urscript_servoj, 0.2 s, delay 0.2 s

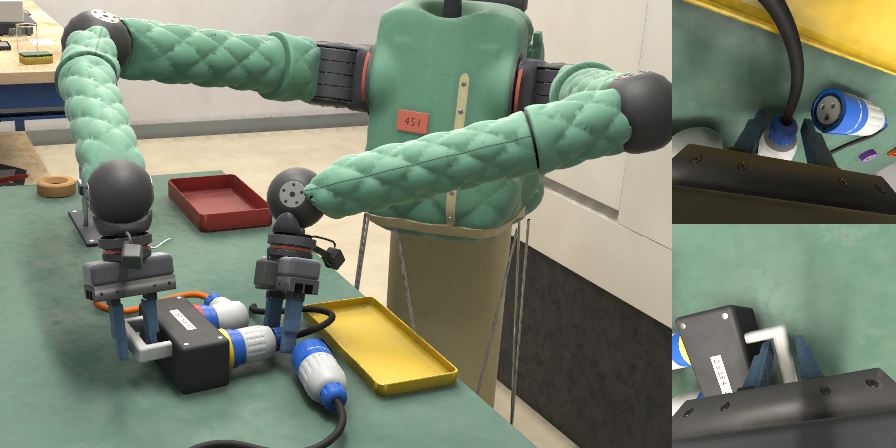R joints 105 35 -117 77 -71 61 -11, 980 -220 52, 17 19 -97, 74 -68 0, 30. L joints 102 18 -110 96 -106 70 -143, 851 -66 30, 41 4 -91, 64 69 32, 47. Torso joints 571. Camera 2065 370 651, -91 -27 -32, -30 95 4
servoj([1.8351, 0.6066, -2.0350, 1.3425, -1.2397, 1.0632, -0.1949]) # right
rq_move(186) # right
servoj([1.7761, 0.3188, -1.9138, 1.6707, -1.8566, 1.2283, -2.4978]) # left
rq_move(145) # left
set_torso([0.571])

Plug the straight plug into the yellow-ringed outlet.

servoj([1.8629, 0.6154, -2.0418, 1.3550, -1.2248, 1.0770, -0.1966]) # right
servoj([1.7970, 0.3258, -1.9025, 1.6944, -1.8404, 1.2469, -2.4915]) # left
set_torso([0.572])
